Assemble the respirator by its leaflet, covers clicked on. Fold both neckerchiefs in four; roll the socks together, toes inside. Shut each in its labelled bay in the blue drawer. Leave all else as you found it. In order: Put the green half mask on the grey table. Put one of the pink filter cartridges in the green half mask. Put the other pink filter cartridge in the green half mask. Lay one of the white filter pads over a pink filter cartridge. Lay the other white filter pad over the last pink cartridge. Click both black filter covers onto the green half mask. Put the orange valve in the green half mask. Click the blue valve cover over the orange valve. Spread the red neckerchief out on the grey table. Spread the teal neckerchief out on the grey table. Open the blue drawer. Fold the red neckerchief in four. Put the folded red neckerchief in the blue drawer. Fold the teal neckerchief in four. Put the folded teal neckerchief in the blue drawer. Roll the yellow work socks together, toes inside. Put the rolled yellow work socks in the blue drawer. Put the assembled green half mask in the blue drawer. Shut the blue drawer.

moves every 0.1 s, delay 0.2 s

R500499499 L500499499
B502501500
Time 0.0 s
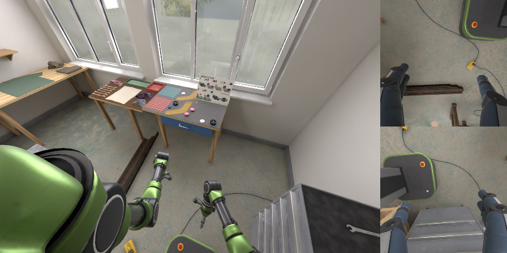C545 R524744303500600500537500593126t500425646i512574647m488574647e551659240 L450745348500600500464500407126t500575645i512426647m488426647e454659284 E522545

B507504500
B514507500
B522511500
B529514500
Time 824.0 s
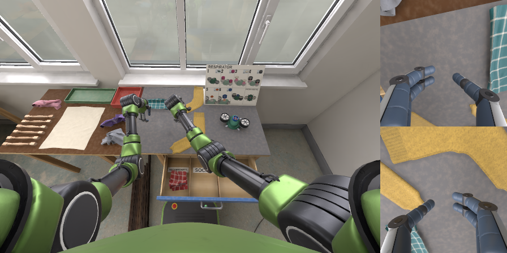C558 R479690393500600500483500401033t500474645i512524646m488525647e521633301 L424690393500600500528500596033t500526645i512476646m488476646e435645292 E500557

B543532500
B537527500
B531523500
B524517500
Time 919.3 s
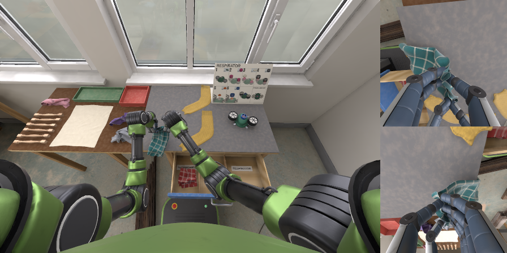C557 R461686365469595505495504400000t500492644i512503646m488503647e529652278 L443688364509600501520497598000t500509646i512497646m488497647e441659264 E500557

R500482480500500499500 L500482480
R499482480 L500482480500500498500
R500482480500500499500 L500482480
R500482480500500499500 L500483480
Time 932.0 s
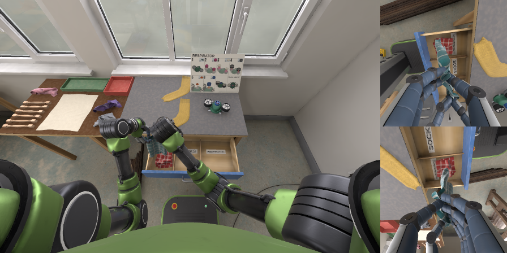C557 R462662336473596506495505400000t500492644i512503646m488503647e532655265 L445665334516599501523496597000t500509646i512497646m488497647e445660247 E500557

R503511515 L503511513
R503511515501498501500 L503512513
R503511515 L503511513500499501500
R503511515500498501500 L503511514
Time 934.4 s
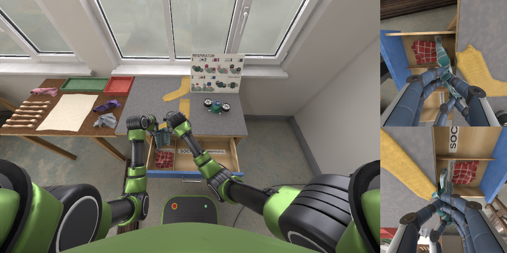C557 R466687361468595503506505400000t500492644i512503646m488503647e534653273 L449690356510599503516495599000t500509646i512497646m488497647e445660254 E500557

L500502497
hold
hold
hold
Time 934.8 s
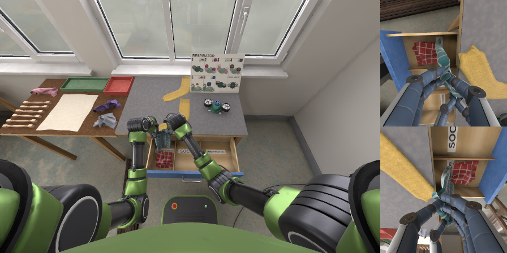C557 R466688360467594503506505400000t500492644i512503646m488503647e535654272 L449691355510599503515495599000t500509646i512497646m488497647e445660253 E500557

hold
hold
hold
hold
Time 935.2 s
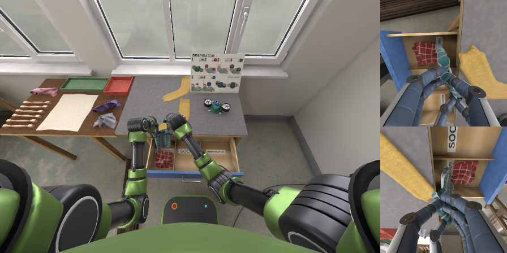C557 R466688360467594503506505400000t500492644i512503646m488503647e535654272 L449691355510599503515495599000t500509646i512497646m488497647e445660253 E500557

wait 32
R501499496 L501499497
R501500493 L500500494
R500500490499500501500 L500500490500500501500
R500500487 L499500488
R499500486 L499500486
R499501485 L499501485500499501500
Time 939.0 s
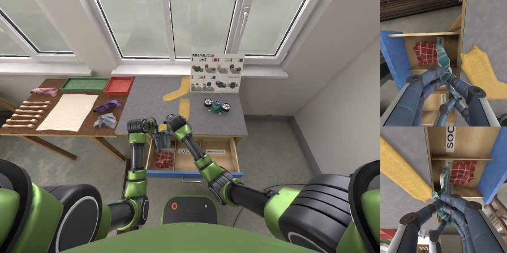C557 R466689357467594502506505400000t500492644i512503646m488503647e536654270 L449691353509600504515495599000t500509646i512497646m488497647e445660250 E500557

R499501485499500501500 L499501485
R500501484 L500501485499500502500
R500500484499500501500 L500501485
R500500484499500501500 L500501486
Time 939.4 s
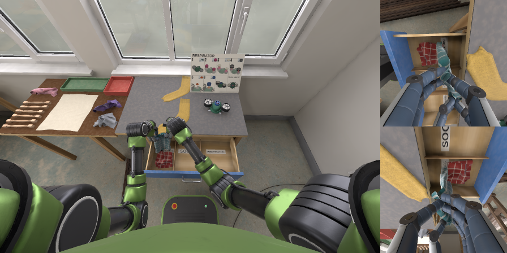C557 R465689353466594502506504400000t500492644i512503646m488503647e537655267 L448692348508600503515495599000t500509646i512497646m488497647e445660246 E500557

R500501484 L499501485499500501500
R499501484499500501500 L499501485
R499501484 L499501485
R500501485499500501500 L499501485500500501500
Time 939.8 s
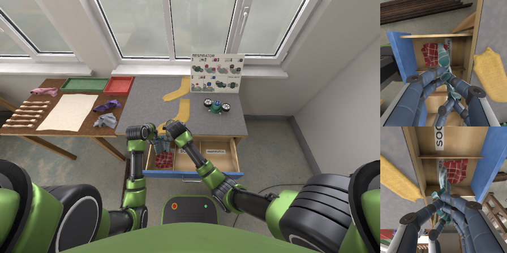C557 R465690347465594501506503400000t500492644i512503646m488503647e539657264 L447692344507600502515497599000t500509646i512497646m488497647e445660242 E500557

R500500485 L499501485
R500500485499500501500 L499501485499500501500
R499503485 L499503486
R499506486499500500500 L499505488498500501500
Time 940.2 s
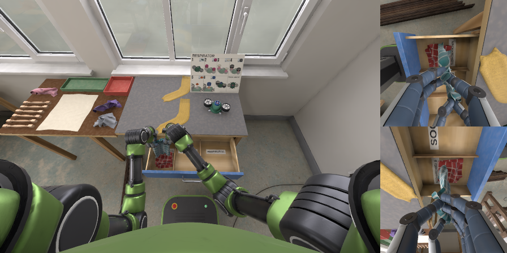C557 R464690342464593500505502400000t500492644i512503646m488503647e540658261 L447693339506600502515497599000t500509646i512497646m488497647e446660237 E500557

R499507487498500500500 L499507488
R500508487 L499508489498500501500
R500509487498500500500 L499509489
R500509487 L499509489
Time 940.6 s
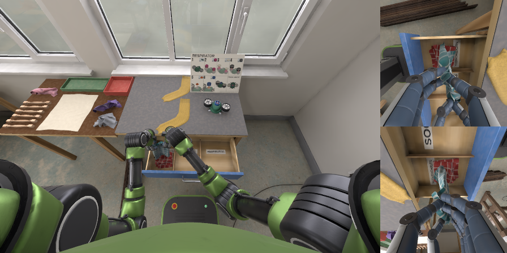C557 R464692338464593498505500400000t500492644i512503646m488503647e542658259 L446695335505600500515499599000t500509646i512497646m488497647e446660234 E500557

R499509487498500500500 L499509489498500500500
R499509487 L499508489
R499509488498500500500 L499509489498500500500
R500509488 L499509489
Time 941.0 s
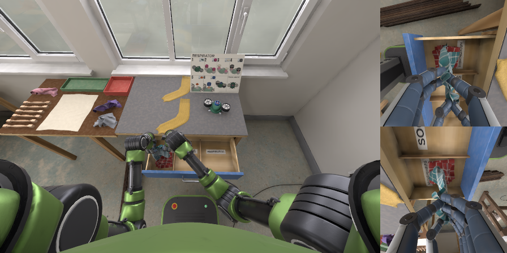C557 R463696334464593496505498400000t500492644i512503646m488503647e543659257 L446698331505600498515501599000t500509646i512497646m488497647e446659231 E500557

R500509488498500500500 L500509490498500501500
R500510488 L500509490
R499510489 L499510491
R499511490499500500500 L499511491499500500500
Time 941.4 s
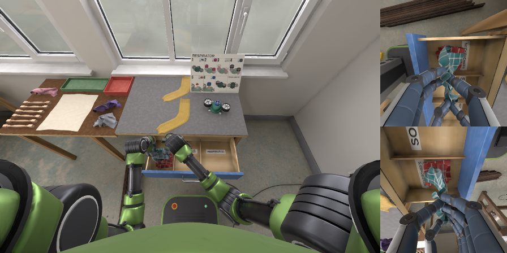C557 R463699330464593495505496400000t500492644i512503646m488503647e544659255 L446701328504600496515503599000t500509646i512497646m488497647e446659228 E500557

R500511490498500500500 L499511492498500500500
R500512490 L499511492
R500512490498500500500 L499511492
R499511490 L499511491499500500500
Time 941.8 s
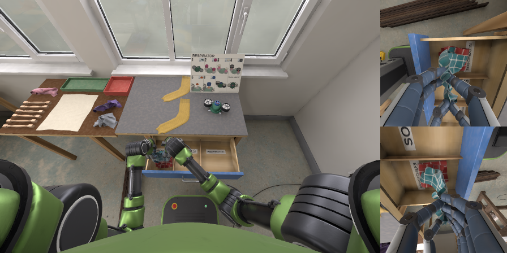C557 R463703327464593493505494400000t500492644i512503646m488503647e545659254 L445705326504600494515505599000t500509646i512497646m488497647e447659226 E500557

R499511490499500500500 L500511491498500500500
R499511490499500500500 L500511491
R500511490498500500500 L500510492499500501500
R500509491 L499509493499500501500
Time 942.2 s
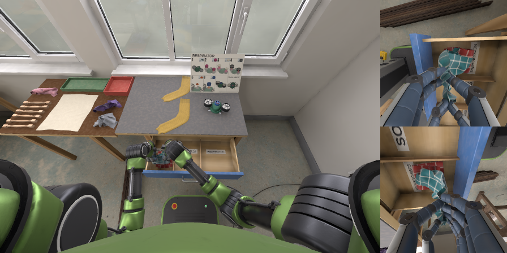C557 R462707324465593492505493400000t500492644i512503646m488503647e546660252 L445709323504600492515507599000t500509646i512497646m488497647e447658224 E500557

R500507493 L499507494
R500505494 L500505495
R500503496
hold
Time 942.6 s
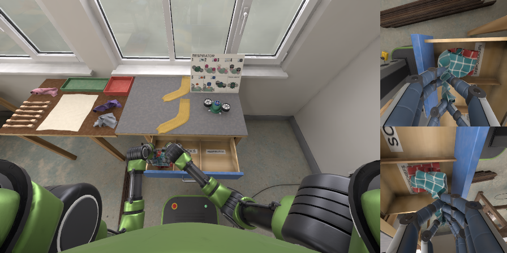C557 R462710321465593490505492401000t500492644i512503646m488503647e547660251 L444712321503600492515508599000t500509646i512497646m488497647e447658222 E500557

L500500499
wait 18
R501496501 L501496501
R501493503 L501492502
R501488506501500500500 L501488505
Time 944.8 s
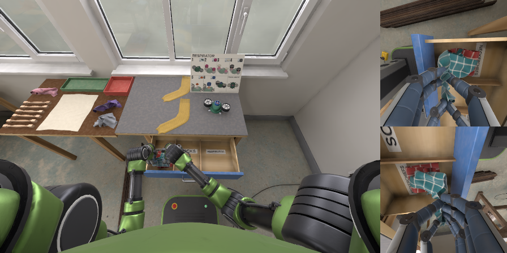C557 R462710321465593490505491401000t500492644i512503646m488503647e547660251 L444712321503600491515508599000t500509646i512497646m488497647e447658222 E500557

R500485507 L501486506501500500500
R500483508502500500500 L500484507
R500482508 L500482508502500499500
R501482509502499500500 L500482508
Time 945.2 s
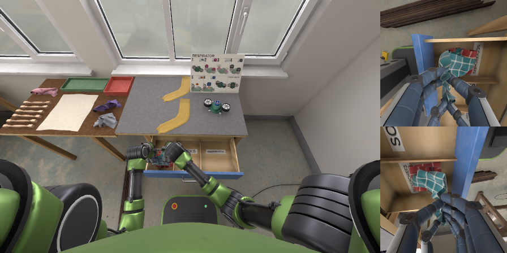C557 R462707323465593491505492400000t500492644i512503646m488503647e546660253 L444709322503600492515507599000t500509646i512497646m488497647e447658224 E500557

R501481509 L501482508
R501482509502500500500 L501482508501500500500
R501482509502500500500 L501481509
R501482509 L501482509502500500500
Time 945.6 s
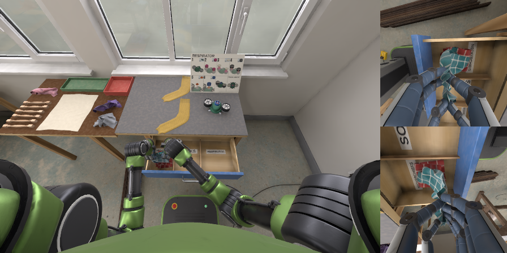C557 R462700327465593493506494400000t500492644i512503646m488503647e545659254 L444702326504600494515506599000t500509646i512497646m488497647e447659227 E500557

R501482510502500500500 L501483509
R501483511 L501484511
R501484513502500500500 L501485513501500500500
R501486514 L501486514501500500500
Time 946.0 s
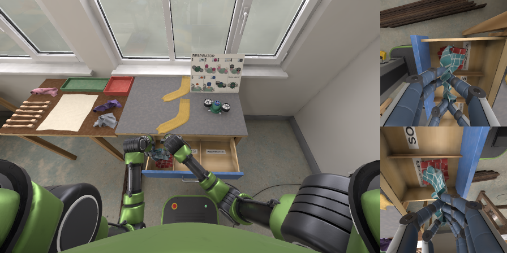C557 R462694330465593495506497400000t500492644i512503646m488503647e543659256 L445696329504600496515504599000t500509646i512497646m488497647e446659231 E500557

R501486514 L501486514502500500500
R501486514502500501500 L501486514
R501486513 L501486514502500500500
R501486513502500500500 L501486514
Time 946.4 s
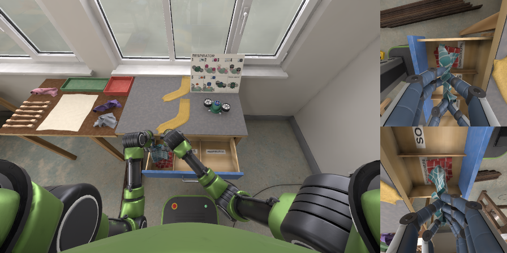C557 R463690335465593496506497400000t500492644i512503646m488503647e541658259 L445692334504600497515502599000t500509646i512497646m488497647e446660236 E500557

R501485514502500500500 L501486514
R501485514 L501486514501500499500
R501486514 L501486514502500499500
R501486514501500500500 L501486514
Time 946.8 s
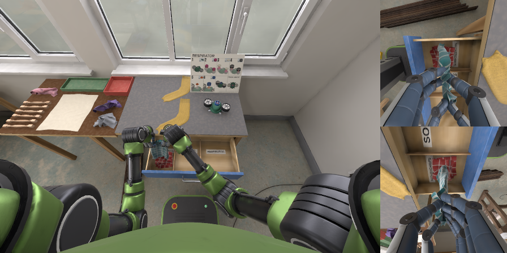C557 R463686340464593498506500400000t500492644i512503646m488503647e539657262 L445688339505600498515501599000t500509646i512497646m488497647e445660242 E500557

R501487514502500500500 L502487514
R502490515 L502491516501500499500
R502494516502500499500 L502495518
R502498518 L502498519502500498500
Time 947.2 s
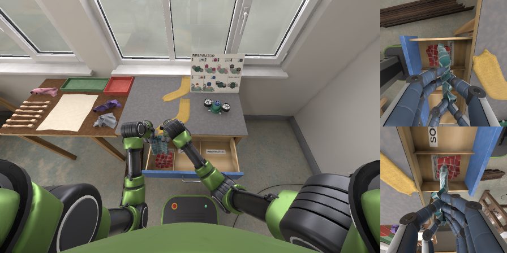C557 R463681345464593499506501400000t500492644i512503646m488503647e537656265 L445683345506600500515499599000t500509646i512497646m488497647e445660248 E500557

R502500519502500498500 L502499519
R501499519 L501499519501500498500
R502499518502500498500 L501500519501500497500
R502500518 L501500520
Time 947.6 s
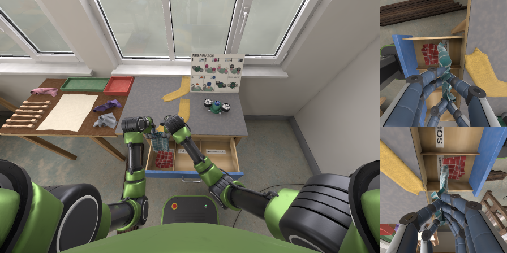C557 R463681351466594501506503400000t500492644i512503646m488503647e535654269 L446683351508600501515498599000t500509646i512497646m488497647e445660253 E500557

R502500519 L502500519501500497500
R502500517501501499500 L502499518
R502499515502500499500 L502499516501500498500
R502499512 L501499512
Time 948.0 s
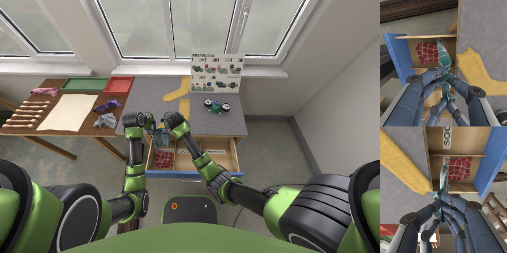C557 R464681358467594501506504400000t500492644i512503646m488503647e533653273 L446683357511599502515497599000t500509646i512497646m488497647e444659259 E500557

R501499509501500499500 L501499509501500499500
L501499505
hold
hold
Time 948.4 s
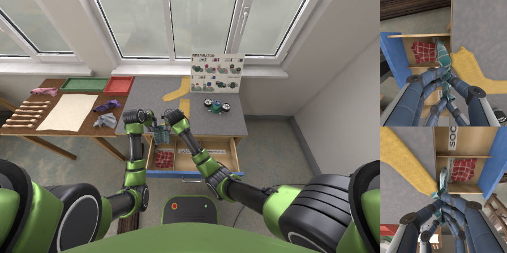C557 R464681362469595503506505400000t500492644i512503646m488503647e532651275 L447683362512599502515496599000t500509646i512497646m488497647e444659262 E500557

hold
hold
hold
hold
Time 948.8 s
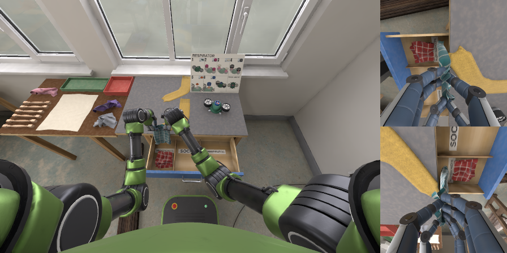C557 R464681362469595503506505400000t500492644i512503646m488503647e532651276 L447683362513599503515495599000t500509646i512497646m488497647e444659263 E500557

hold
hold
hold
hold
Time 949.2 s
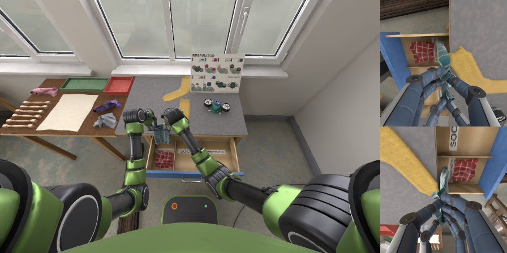C557 R464681362469595503506505400000t500492644i512503646m488503647e532651276 L447683362513599503515495599000t500509646i512497646m488497647e444659263 E500557

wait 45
R502501499 L501501499
R502504499 L502503498
R503507498 L503506498
R503508498 L503508498
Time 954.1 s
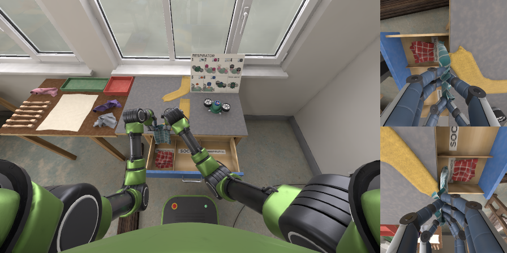C557 R464681362469595503506505400000t500492644i512503646m488503647e532652275 L447684362513599503515495599000t500509646i512497646m488497647e444659262 E500557

R503509497 L503509498501500501500
R503509497 L503510498
R504510497 L503510498
R504510497 L503510498
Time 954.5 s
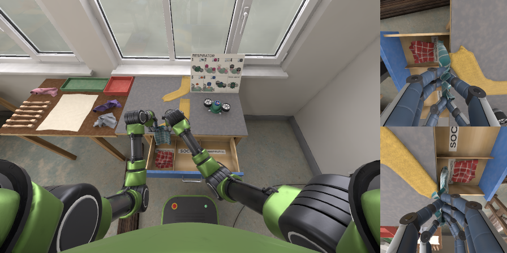C557 R465684362469595503506505400000t500492644i512503646m488503647e533652274 L447687362512599503515495599000t500509646i512497646m488497647e444659261 E500557

R504511497 L504510497
R503510497 L504510497501500501500
R502508494 L503508494
R501504491 L501505491
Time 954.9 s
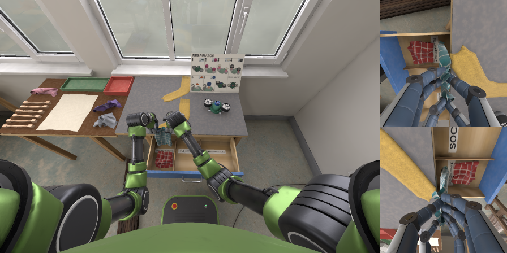C557 R466688361469595503506505400000t500492644i512503646m488503647e534653273 L448690361512599503515495599000t500509646i512497646m488497647e444659259 E500557

R501502489501500501500 L500502489501500501500
R501502488 L500502488
R501502488500500501500 L500501488500500501500
R500500488 L500500488
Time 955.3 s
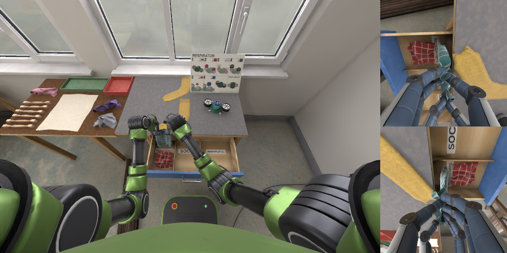C557 R466690359468595503506505400000t500492644i512503646m488503647e536654270 L449692359511599504515494599000t500509646i512497646m488497647e445660255 E500557

R499500488499500501500 L500500488499500501500
R499500487 L500500488
R499499487499500501500 L500499488499500501500
R500499488 L500499487
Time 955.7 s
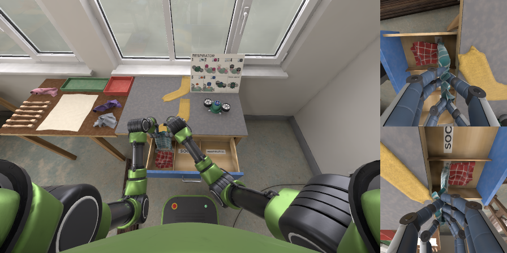C557 R466690355467594503506505400000t500492644i512503646m488503647e537655268 L448693355510599504515495599000t500509646i512497646m488497647e445660252 E500557

R500499488 L499499487
R500499488499500501500 L499499488500500501500
R499499488 L499499488
R499499488 L500499488499500501500
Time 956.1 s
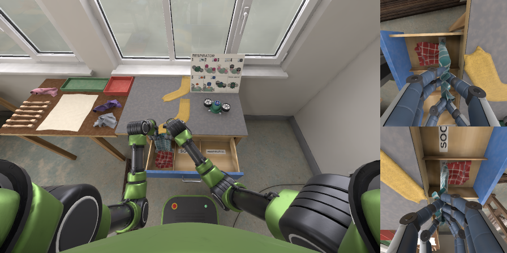C557 R466690351467594502506504400000t500492644i512503646m488503647e538656265 L448693351509600503515495599000t500509646i512497646m488497647e445660248 E500557

R499499488499500500500 L500499488
R500499487 L499499488499500501500
R500499487 L499499487
R500499488499500501500 L499499487499500501500
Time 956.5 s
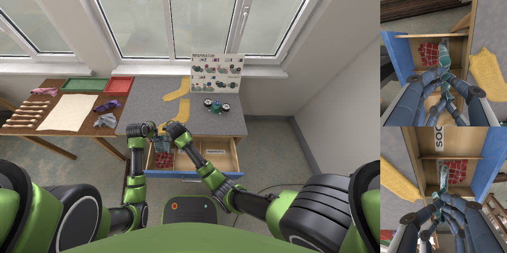C557 R465690347466594501506503400000t500492644i512503646m488503647e539657263 L448693347508600503515496599000t500509646i512497646m488497647e445660245 E500557

R499499488 L500499488
R499499488 L500499488
R499500487 L499499488
R500499488499500500500 L499499488499500501500
